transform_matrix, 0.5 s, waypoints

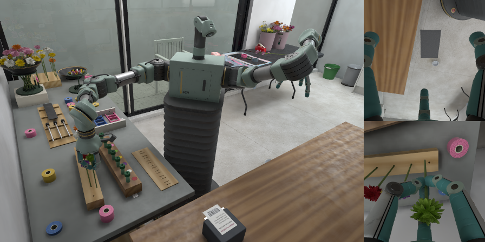R 613 -319 195, 0 -1 -100, 100 5 0, 0, tips 0 -5 146, 7 4 146, -8 5 147. L 48 503 405, 0 0 -100, 0 -100 0, 142, tips 0 82 147, 71 -41 147, -71 -41 147. Base. Camera 1271 154 858, -85 -15 -51, -20 98 4
right matrix: -0.053 0.999 0.003 0.613 0.999 0.053 -0.008 -0.319 -0.008 0.003 -1.000 0.195; gripper: 0.000; thumb: 0.000 -0.005 0.146; index: 0.007 0.004 0.146; middle: -0.008 0.005 0.147
left matrix: 1.000 0.000 -0.003 0.048 0.000 -1.000 -0.002 0.503 -0.003 0.002 -1.000 0.405; gripper: 0.142; thumb: 0.000 0.082 0.147; index: 0.071 -0.041 0.147; middle: -0.071 -0.041 0.147
base: 0.000 0.000 0.000

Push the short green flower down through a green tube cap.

right matrix: 0.211 0.978 -0.005 0.485 0.978 -0.211 -0.003 -0.367 -0.004 -0.004 -1.000 0.252; thumb: 0.000 0.003 0.142; index: -0.005 0.000 0.140; middle: 0.003 -0.002 0.140
left matrix: 1.000 0.001 -0.002 0.047 0.001 -1.000 -0.003 0.503 -0.002 0.003 -1.000 0.405
